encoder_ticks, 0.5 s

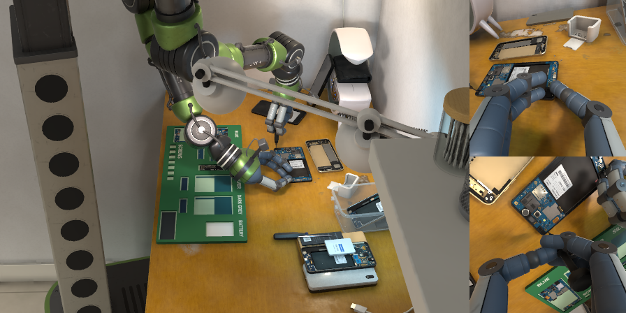R joints -33 5 70 9 -51 163, 407 4 52, -20 -17 -97, -66 -71 26, 0, tips 0 3 125, 12 1 129, -12 4 128. L joints -70 11 32 -110 -26 -135, 380 -126 23, 88 9 -47, -6 -95 -30, 4, tips 0 11 146, 12 -10 147, -12 -10 146. Torso joints 792. Base. Camera -116 -1398 1054, 23 78 -58, 96 -28 0
1668,2100,2847,2149,1468,3901,0,0,3,125,12,1,129,-12,4,128,1247,2178,2410,794,1747,509,4,0,11,146,12,-10,147,-12,-10,146,792,0,0,2048

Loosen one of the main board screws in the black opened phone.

1667,2101,2842,2149,1473,3900,0,0,17,112,12,-15,119,-12,-7,121,1247,2190,2381,766,1742,541,4,0,12,146,12,-10,147,-12,-10,146,792,0,0,2048
